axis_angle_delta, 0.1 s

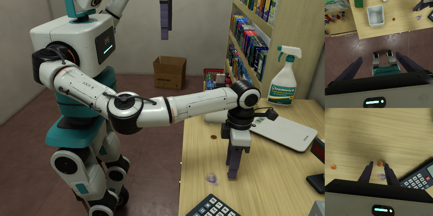R 606 -306 26, 0 0 -100, 0 -100 0, 43. L 371 39 359, 0 0 -100, 0 -100 0, 128. Camera 471 -875 573, -11 85 -51, 99 12 -2

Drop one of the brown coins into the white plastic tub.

right position: 0.2 -0.2 -0.3
left position: 0.0 0.0 0.0
